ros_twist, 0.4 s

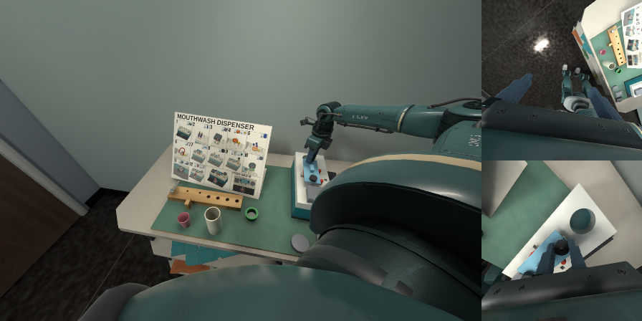R 346 -586 170, 0 0 -100, 15 -99 0, 26. L 392 278 620, 0 0 -100, 0 -100 0, 110. Base. Head -35 42. Camera 98 -48 619, 61 -43 -67, -57 -82 0

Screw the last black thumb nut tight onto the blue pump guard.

right_twist: {linear: {x: 0.001, y: 0.001, z: 0.001}, angular: {x: 0.00, y: 0.00, z: 1.74}}
right_gripper: {position: 0.041}
left_twist: {linear: {x: 0.000, y: 0.000, z: 0.000}, angular: {x: 0.00, y: 0.00, z: 0.00}}
left_gripper: {position: 0.110}
cmd_vel: {linear: {x: 0.000, y: 0.000}, angular: {z: 0.000}}
head: {pan: 0.00, tilt: 0.00}
